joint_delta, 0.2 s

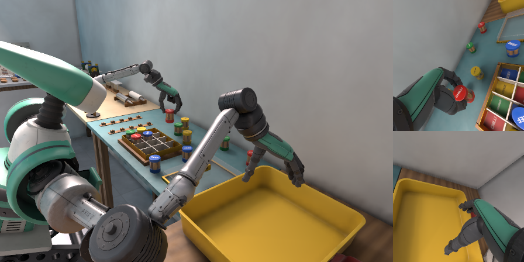R joints 141 80 -86 98 -107 95 -139, 550 -471 189, 0 0 -100, 87 -49 0, 96, tips 15 -12 123, 21 106 124, 4 106 125, -13 107 122, -28 104 102. L joints 129 54 -85 90 95 -71 5, 649 212 137, 1 2 -100, -85 52 0, 36, tips 15 -20 124, 24 -71 126, 7 -71 125, -10 -41 57, -21 -41 52. Torso joints 78. Base. Camera 81 -819 541, 53 75 -39, 83 -56 4

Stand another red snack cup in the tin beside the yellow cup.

R500500500500499500500500 L486582530578550478433486t501490498i500506499m499504499r500499499l500500500 B500500500
